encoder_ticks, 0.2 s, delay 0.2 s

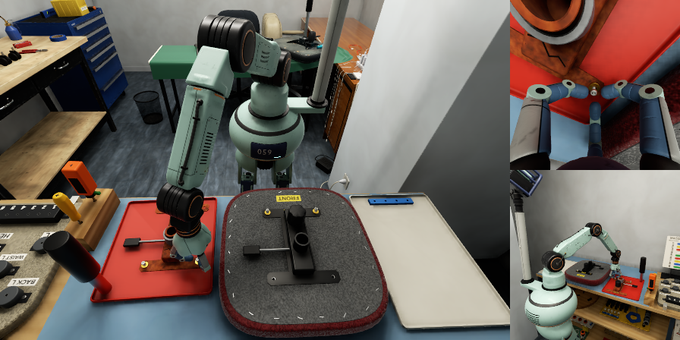R joints 22 54 82 3 39 -121, 532 -227 27, 1 0 -100, -11 99 0, 22, tips 0 -19 133, 16 9 132, -16 10 133. Torso joints 312. Base. Camera 866 -80 679, -73 2 -68, 2 100 1
2303,2664,2983,2081,2488,671,22,0,-19,133,16,9,132,-16,10,133,312,0,0,2048

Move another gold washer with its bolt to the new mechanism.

2304,2688,2973,2083,2472,670,22,0,-18,132,17,9,132,-16,9,133,312,0,0,2048
